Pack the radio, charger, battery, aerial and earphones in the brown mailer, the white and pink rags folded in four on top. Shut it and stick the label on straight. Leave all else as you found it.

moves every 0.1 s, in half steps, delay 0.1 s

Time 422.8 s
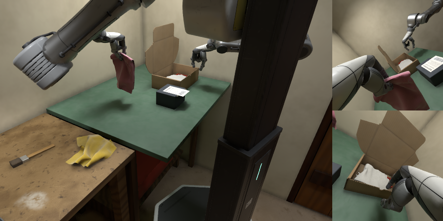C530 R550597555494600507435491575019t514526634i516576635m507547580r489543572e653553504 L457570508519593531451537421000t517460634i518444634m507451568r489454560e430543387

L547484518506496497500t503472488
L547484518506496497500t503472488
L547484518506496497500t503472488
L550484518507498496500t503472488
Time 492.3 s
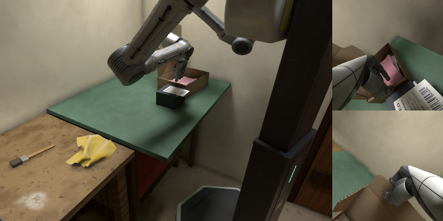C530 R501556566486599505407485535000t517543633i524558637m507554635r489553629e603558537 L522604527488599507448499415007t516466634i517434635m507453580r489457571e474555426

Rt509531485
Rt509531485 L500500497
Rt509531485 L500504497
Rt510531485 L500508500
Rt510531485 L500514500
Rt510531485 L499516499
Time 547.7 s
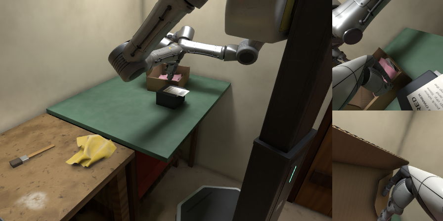C530 R495584599450582529467452581040t509490633i523544631m506547580r489544571e606566524 L511610537487599508453501412000t517459634i518441635m507452568r489454560e473553431

R510500499 Lt504465482
R517500497 Lt504465482
R524500496 Lt504465482
R531500494 Lt504465482
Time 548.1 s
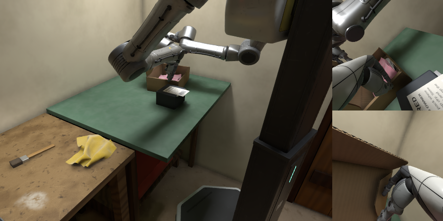C530 R498583599450582528467452581040t509490633i523545631m506547580r489544571e608567524 L511610537487599508453501412000t517459634i518441635m507452568r489454560e473553431

R537500494 Lt504465482
R538500495 Lt504465482
R537498497 Lt504465482
R537498497e535500504 Lt504465482
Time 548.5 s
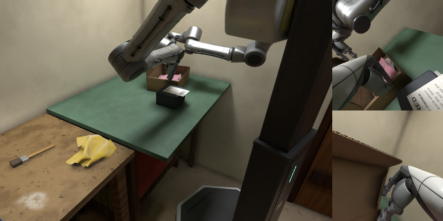C530 R506584598450582528467452581041t509490633i523546632m506547580r489544571e615568523 L511610537487599508453501412000t517459634i518441635m507452568r489454560e473553431

R537498497e538498507 Lt504465482
R537498497500498500500e537498503 Lt504465482
R537496494e537498500 Lt504465482
R531492488503498494500e530498501 Lt504465482
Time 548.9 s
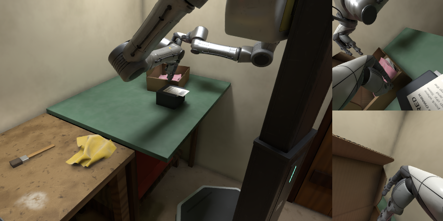C530 R515583597450582528466452581041t509490633i523546632m506547580r489544571e626568523 L511610537487599508453501412000t517459634i518441635m507452568r489454560e473553431

R525492486506500489500e523498505 Lt504465482
R520490480507500484500 Lt504465482
R517488474508500480500 Lt504465482
R514486472508500480500 Lt504465482
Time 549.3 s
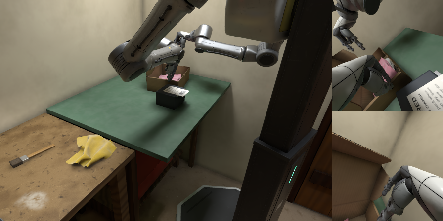C530 R520581594457585532461451578041t509490633i523546632m506547580r489544571e630568524 L511610537487599508453501412000t517459634i518441635m507452568r489454560e473553431

R515486473508500480500 Lt504465482
R514486474508500483500 Lt504465482
R513488476507500484500 Lt504465482
R510492482504500487500 Lt504465482
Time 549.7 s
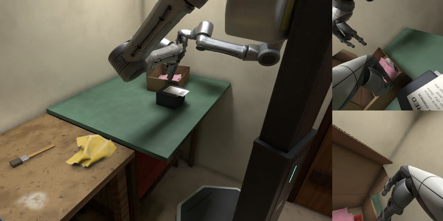C530 R524578588471588538454452575041t509490633i523546632m506547580r489544571e632567524 L511610537487599508453501412000t517459634i518441635m507452568r489454560e473553431

R506494489504500490500 Lt504465482
R501496493 Lt504465482
Lt504465482
Lt504465482
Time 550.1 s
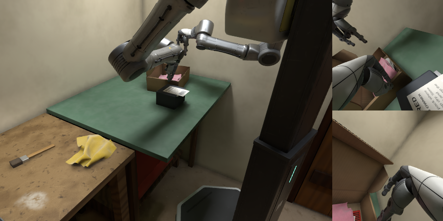C530 R525577586474588540452453574041t509490633i523546632m506547580r489544571e632567525 L511610537487599508453501412000t517459634i518441635m507452568r489454560e473553431

Lt504465482
Lt504465482
Lt504465482
Re491508486 Lt504465482
Re476520459 Lt504465482
Re464528439 Lt504465482
Re458528434 L501516493t504465482
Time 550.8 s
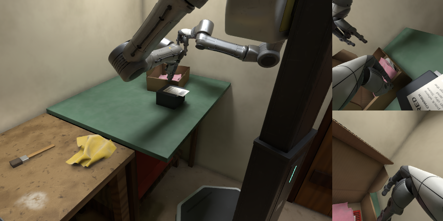C530 R525578586474588539452453574041t509490633i523546632m506547580r489544571e628571517 L511610537487599508453501412000t517459634i518441635m507452568r489454560e473553431

Re456524434 Lt504465482
Re466516455 Lt504465482
Lt504465482
Lt504465482
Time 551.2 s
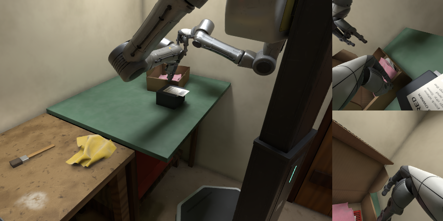C530 R525578586474588539452453574041t509490633i523546632m506547580r489544571e622575507 L511610537487599508453501412000t517459634i518441635m507452568r489454560e473553431

Lt504465482
Lt504465482
Lt504465482
Ri500503501 Lt504465482
Ri502517506m500500510r500499504 Lt504465482
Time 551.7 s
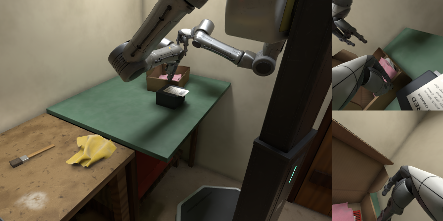C530 R525578586475588539452453574041t509490633i523547632m506547580r489544571e622575507 L511610537487599508453501412000t517459634i518441635m507452568r489454560e473553431

Ri504536508m499512534r499498522 Lt504465482
Ri503550504m499535549r498524552 Lt504465482
Ri501548498m500560543r497553556 Lt504465482
Ri498532495m501553522r500565536 Lt504465482
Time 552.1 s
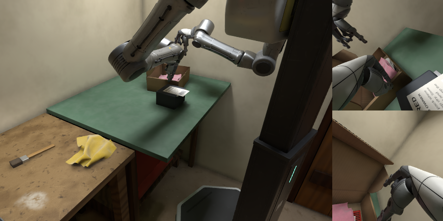C530 R525578586475588539452453574082t509490633i527597638m505579630r488562622e622575507 L511610537487599508453501412000t517459634i518441635m507452568r489454560e473553431

Rr501549510 Lt504465482
R501498499m501513500r502522499 Lt504465482
Ri500504499r501510498 Lt504465482
R501496499 Lt502479492i504520491
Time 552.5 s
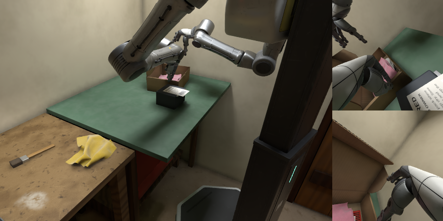C530 R525577586474588539452453574104t509490633i524608636m507612636r489610632e622575507 L511610537487599508453501412000t517459634i518441635m507452568r489454560e473553431

R501492496499498499500 L501514496t500498499i500502499
R500484492497496497500r500501500 Lt500501500i500499500
R500478489496492496500 L501512496
R501470484494490494500 L501506496t500500499
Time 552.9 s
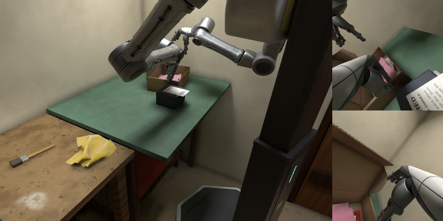C530 R525575585475589538450455574104t509490633i525612635m507613636r489613631e622574508 L511611537487599507453501412000t517461634i517438635m507452568r489454560e473553431

R503464480494488494500 Li500501500
R501460479491488494500 L501496496t500503499i500497499
R501460479491488494500 L501494496t499509500i499492499m500501505r500502505
R500462480493486493500 L500494497t498510501i499490499m500501504r500503507
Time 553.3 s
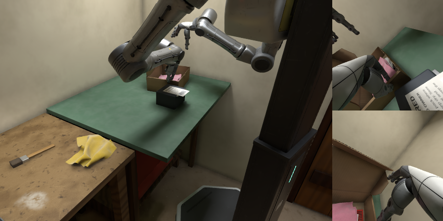C530 R525567580476592530441462571104t509490633i525612635m507613636r489613631e623572516 L511611537487599507453500412005t516464633i517435635m507452569r489454561e473554430

R497460480493486493500 L501492499t499506501i499492500m500501508r500503507
R493462482490486493500 L501486499i500498501r500501506
R486462486490484490500 L500480497i500501501
R476466490490482490500 L500476497m499500502
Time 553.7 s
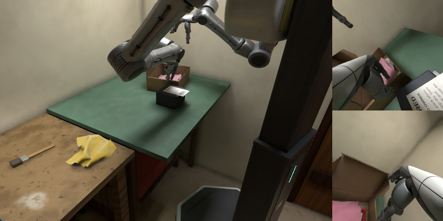C530 R523559576478595521431470565104t509490633i525612635m507613636r489613631e620568525 L511608537487599507453500412014t515470634i516428635m507453576r489457570e472553430

R470472496489484489500 L500472497m499500502r500500501
R466476500490484487500 L497470494501500499500m500500502r500500501
R460480503491484489500 L491472492504500496500m500500502
R459486505491484489500 L489478489508498494500m500500503
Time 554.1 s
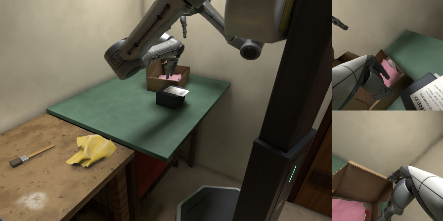C530 R517554576484598513422480559104t509490633i525612635m507613636r489613631e613563533 L511603536488599508453502412013t515470634i516428636m507453578r489457571e470551430

R459492505493486490500 L487484487514498489500
R460500506494490494500 L484490485518500487500
R460508506496492496500 L480492483520498486500
R463512506497494497500 L480492483520498486500
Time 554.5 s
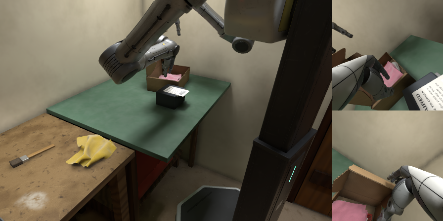C530 R507555578491599505415489551104t509490633i525612635m507613636r489613631e603555541 L507600534498598521455517412013t515470634i516428636m507453580r489457571e468552419

R465514507499494496500 L480492483521498484500
R465516510499494496500 L480492483521498484500
R465516510499494499500 L480492483520500486500
R469520509499494499500 L480494483520500486500
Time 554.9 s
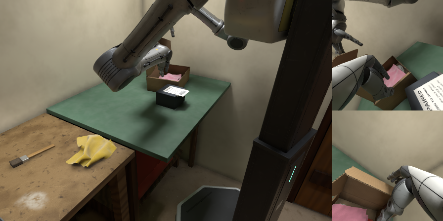C530 R499558580494600503412493548104t509490633i525612635m507613636r489613631e598553542 L503598531507594534459533415013t515470634i516428636m507453580r489457571e467553410

R475524506500496497500 L480494483520498486500
R484532502499498499500 L481492485520498483500
R497536497500498500500 L481492485521498484500
R506538497 L481494485520498486500
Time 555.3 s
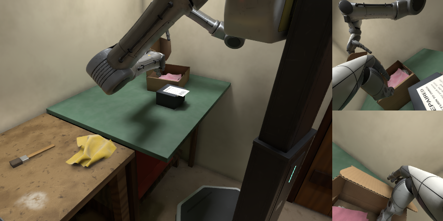C530 R494564581496600502411495545104t509490633i525612635m507613636r489613631e594551542 L499596529517586547464550421013t515470634i516428636m507453580r489457571e465551402

R507534499 L484494485515500487500
R504528499 L487494487513500490500
R504520499 L491496492510498493500
R504512499 L496498496507500496500
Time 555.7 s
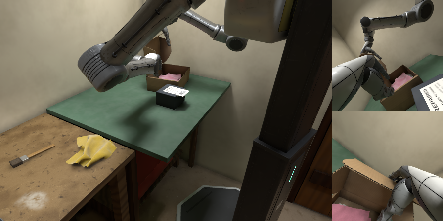C530 R495572581496600502411495545104t509490633i525612635m507613636r489613631e596554540 L495595526524578558470563428013t515470634i516428636m507453580r489457571e461547397

hold
hold
hold
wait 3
L506498500
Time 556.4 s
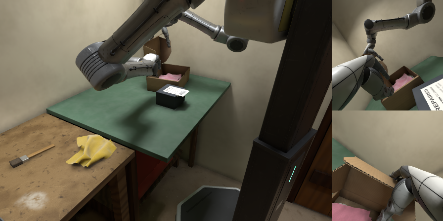C530 R495573581496600502411495545104t509490633i525612635m507613636r489613631e597555539 L495595526525577559471564429013t515470634i516428636m507453580r489457571e460546397

R504498499
hold
hold
hold
L496496504506498497500t500498500i500504500
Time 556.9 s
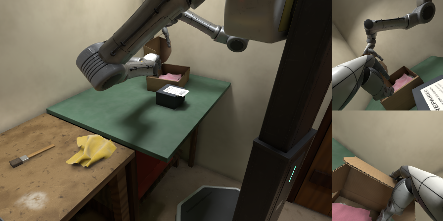C530 R495573581496600502411495545104t509490633i525612635m507613636r489613631e597555539 L495595526525577559471564429013t515470634i516428636m507453580r489457571e461546397

L487492510513496496500t501496500i500505500
R504496499 L485490510516496496500i500506500
L485492510514496494500t501496500i501506500
L483490511514496494500i501506500
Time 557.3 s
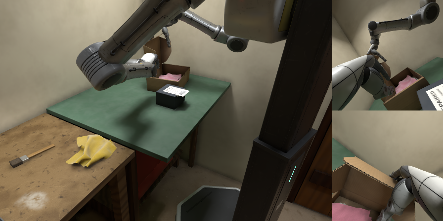C530 R496573581496600502411495545104t509490633i525612635m507613636r489613631e597555539 L492593528526571566474571434007t516467634i517434636m507453581r489457571e460546398

R504498499500498500500 L483490511516496496500t501497501i501506500
L485492513516496496500t500497501i500506500
L487492513516496496500t500496500i500506500
R503498497 L489494514513496496500t501494500i500505500
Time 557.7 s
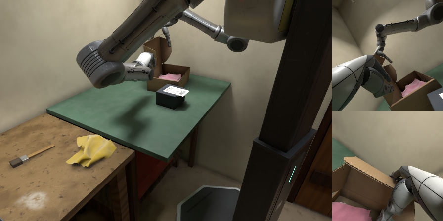C530 R496573581496600502410495544104t509490633i525612635m507613636r489613631e597555539 L488591531527563573479578441001t516464635i518440636m507453581r489457571e460546400

L489494517508498497500t501494499
R504498499 L490494518t501495500
L493494521t501495500i500501500
R504498499499498501500 L495496523t501492497i502509497m500500499r500500499
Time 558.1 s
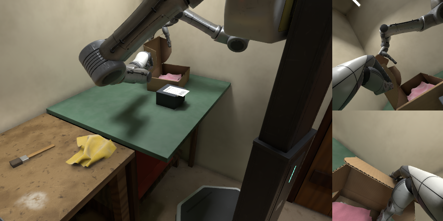C530 R496573580496600502410495544104t509490633i525612635m507613636r489613631e598555539 L485590535527557577481582446000t517458634i518444636m507453581r489457571e460546404

L496494521t502479491i504523490m500500497r500500497
R504498499 L496496521t504469484i507533483m500500496
R504498499 L497496520t502477491i503520491r500500497
R506498497 L499496513t504466484i506531483m500500497r500500497
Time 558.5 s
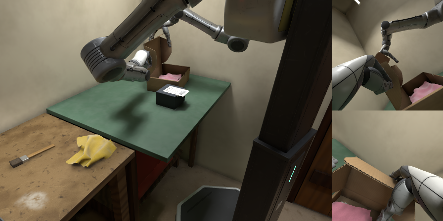C530 R496573580495600502410495543104t509490633i525612635m507613636r489613631e598555539 L484590541527557577481582446000t517457634i519447635m507453577r489457569e460545411

R508498497 L504498504t504469486i506528485m500500497r500500497
R513496496501500501500 L508500500t503475490i504523489m500500497r500500497
R516496493 L511500500t502479492i503518492m500500497r500499498
R518496493 L513500501t502478491i503519491m500499497
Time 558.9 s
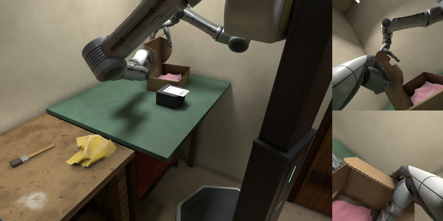C530 R498572580495600502410494543104t509490633i525612635m507613636r489613631e599555539 L484590542527557577481582446000t517456634i518447635m507453574r489457565e460546411

R521498493 L513500501t502480492i503517492m500499498r500498499
R521498493501500501500 L513502501t504468485i505530484
R521498493 L516502501t505463480i506536478m500500498r500499498
R521498493 L516502501t505463480i508536479m500499497r500499498
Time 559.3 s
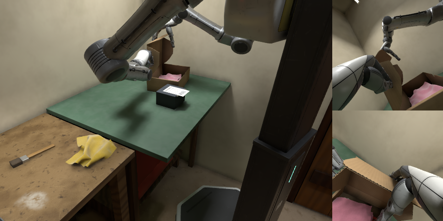C530 R502572578494600503410493543104t509490633i525613635m507613636r489613631e604558538 L487590543527557577481582446000t518455634i518446635m507452571r489455564e462547411

R521498493500500503500 L514502500t505463480r500499498
R520498491 L513502498t505464480r500499498
R520500491 L513504498t504470486i506529485
R521500493501498501500 L513504498t503473487i505527486r499500500
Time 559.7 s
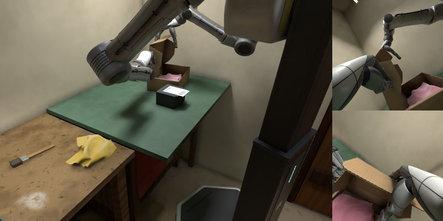C530 R505572577493600503410492544104t509490633i525613635m507613636r489613631e607559537 L489591543527557577481582446000t518455634i518446635m507451569r489454561e463549411

R521502493 L513504496t503472487i505528486m500501501r500501501
R521502493500500503500i500499500 L513504496t504470485i506530484
R521502493 L511506497t504469485e503502506
R521502493501500501500 L511506497t503472487i505528486e503502506
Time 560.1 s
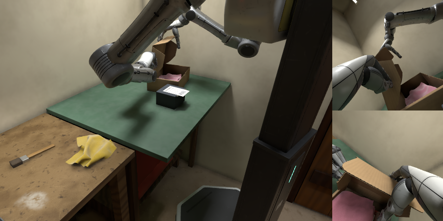C530 R510573576491600504410490543104t509490633i525612635m507613636r489613631e613561535 L492593542527557577481582446000t518455634i519446635m507452569r489454562e465550411

R521504493501500501500i500501500 L511506497t504470486i506530484e504504504
R520504491 L513506496t504471486i506529485e506504503
R520504491501500501500i500503499 L511508494t503472487i505528486e506504503
R520504491i500502499 L510508496t504471486i506529485e504504504
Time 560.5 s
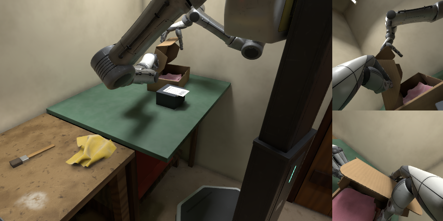C530 R514574574490599505410489543104t509490633i525612635m507613636r489613631e617563533 L494594542527557577481582446000t518455634i518446635m507452570r489454562e466552410

R520506491500500503500 L510506496t503472487i505528486e504504504
R521506493 L508506497t503473488i505526487e506504506
R520506494 L508506497t503473488i505527487e506502506
R517506494501500501500i501503499 L508506497t503473488m500500501r500500501e503502506
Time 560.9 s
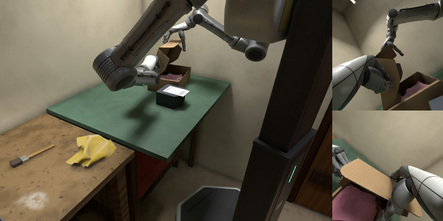C530 R518575573489599505411488543104t509490633i524611635m507613636r489613631e621564531 L495597541527557577481582446000t518455634i518446635m507452570r489454562e467553410

R516506493 L508506497t503473488i505526487e503502506
R511504494i501504499 L508504497t500497500i500501500m500500503r500501502e503502506
R510502496 L506502497t501494499i501503499m500501505r500501504e501502504
Lt502480492i503518492e501500504
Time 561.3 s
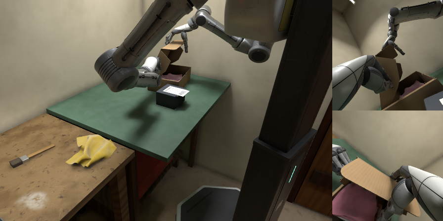C530 R520576572488599506411487543104t509490633i525614634m507613636r489613631e624565529 L497598541527557577481582446000t517457635i518446635m507452572r489455563e468553410

Rm500499500 Lt501491497i501506498m500500502
Ri500499501m500498500 Lt500498499i499500500m500500502r500501503
Ri499498501 Lt504469485i505530484m500499500r500500501
Lt504465483i506533482m500500498r500499498
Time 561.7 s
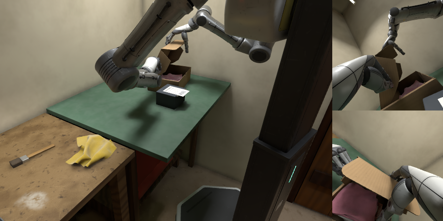C530 R521576572488599506411487543104t509490633i525615634m507614635r489614631e624565529 L497598541527557577481582446000t517457635i518444636m507453575r489456567e468553410

Ri499498501 Lt505464482i507534481m500500497r500500497
Rm499498500 Lt504464481i507534480m500500497r500500497
Ri500498501 L501498499t504467484i506532483m500500497r500499497
Lt504468484m500500497r500499497
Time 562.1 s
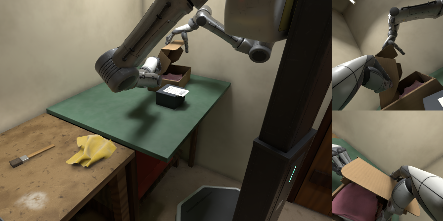C530 R521576572488599506411487543104t509490633i525613635m507613635r489614631e624565529 L497598541527557577481582446000t518455634i518445635m507453573r489456565e468553410

Rm500499500 Lt504468484m500499497
Lt502482493i503518493m500499499
Lt502483494i503516494m500500501r500500501
Lt500495499i500503499m500501503r500500503
Lt500498499i499499500m500501506r500501505
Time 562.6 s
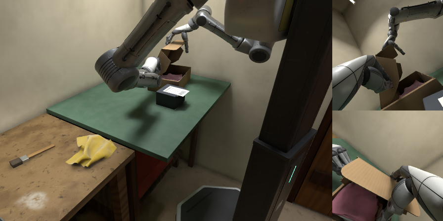C530 R521577572488599506411487543104t509490633i525612635m506613635r489613631e624565529 L496598541527557577481582446000t517456635i518446635m507452570r489455562e468553410

Lt501494498i500503499m500501507r500501506
Lt504470486i506528486m500500503r500501502
Lt505461479i508538478m500500497r500499497
R504500499m501498500 Lt505462480m500500497r500500497
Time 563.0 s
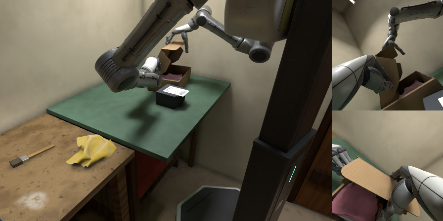C530 R521577572488599506411487543104t509490633i525612635m506613635r489613631e624565529 L496598541527557577481582446000t518455634i518445635m507453576r489456567e468553410

R508502497 L503502497t505463480m500500497r500500497
R514504497499500499500 L506504497t505463480m500500497r500499497
R514504497m500499501 L506504497t504466482i507534481r500499497
R514504497 L506504497t504466482m500500497
